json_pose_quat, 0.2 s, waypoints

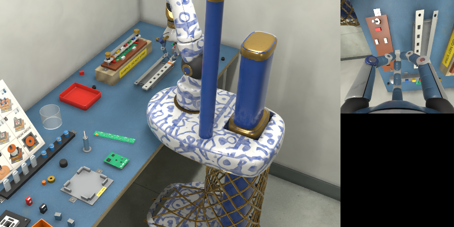R 288 -242 164, 1 5 -100, 79 -61 -2, 9, tips 0 -12 146, 12 8 146, -10 7 145. Base. Camera -530 1265 1275, 37 -67 -64, -87 -48 0
{"arm": {"position": [0.288, -0.242, 0.164], "rotation": [0.020, -0.898, -0.440, -0.014], "gripper": 0.009, "thumb": [0.000, -0.012, 0.146], "index": [0.012, 0.008, 0.146], "middle": [-0.010, 0.007, 0.145]}, "base": [0.000, 0.000, 0.000]}

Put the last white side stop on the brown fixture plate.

{"arm": {"position": [0.219, -0.309, 0.156], "rotation": [0.018, -0.883, -0.469, -0.012], "gripper": 0.000, "thumb": [0.001, -0.001, 0.141], "index": [-0.001, -0.004, 0.138], "middle": [-0.001, 0.004, 0.141]}, "base": [0.000, 0.000, -0.001]}
